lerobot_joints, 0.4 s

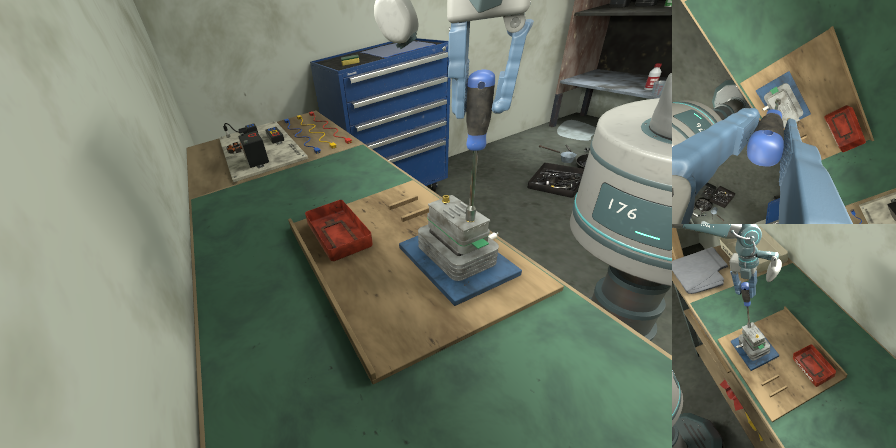R joints 11 15 103 0 62 130, 516 -98 1159, 0 0 -100, 62 -78 -1, 32. Torso joints 243. Base. Camera 863 238 1317, -29 -77 -57, -87 46 -16
{"j1.pos": 11.4, "j2.pos": 15.3, "j3.pos": 102.9, "j4.pos": 0.2, "j5.pos": 61.9, "j6.pos": 129.9, "grip.pos": 35, "t1.pos": 243.3, "forward.pos": 0.0, "left.pos": 0.0, "turn_left.pos": 0.0}

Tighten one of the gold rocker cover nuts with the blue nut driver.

{"j1.pos": 11.1, "j2.pos": 14.6, "j3.pos": 101.8, "j4.pos": -0.1, "j5.pos": 63.8, "j6.pos": 125.9, "grip.pos": 19, "t1.pos": 243.4, "forward.pos": 0.0, "left.pos": 0.0, "turn_left.pos": 0.0}
